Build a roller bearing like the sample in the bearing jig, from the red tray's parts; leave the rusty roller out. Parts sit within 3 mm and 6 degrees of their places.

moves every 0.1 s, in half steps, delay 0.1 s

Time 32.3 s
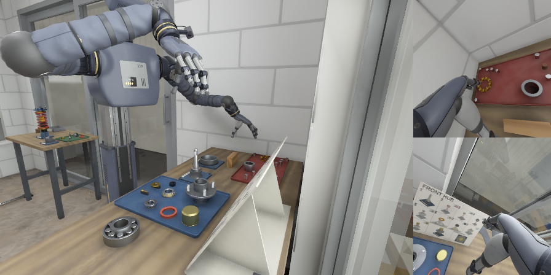C514 R488503385500600500575500433096t515488623i521606624m504606625r487607622l472604602e403485368 L559569530499600500400499495096t515519619i521388622m504386621r487386617l472390599e483518593

L618548525500480498500
L608562523500482498500
L586574517500486498500
L560578511502490498500
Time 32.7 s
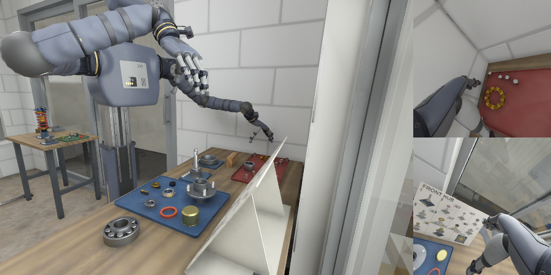C514 R488503385500600500575500433096t515488623i521606624m504606625r487607622l472604602e403485368 L587581537499600499402499478096t515519619i521388622m504386621r487386617l472390599e498525576

L530566504
L510548498
L500526498500500498500
hold
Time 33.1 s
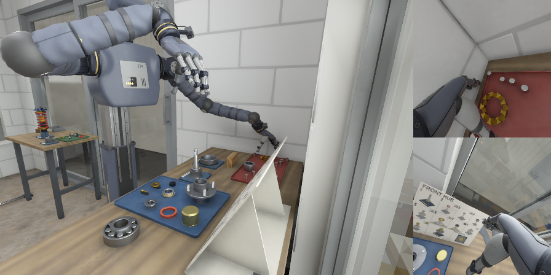C514 R488503385500600500575500433096t515488623i521606624m504606625r487607622l472604602e403485368 L594593538499600500403499475096t515519619i521388622m504386621r487386617l472390599e500529569

hold
L498502498
hold
hold
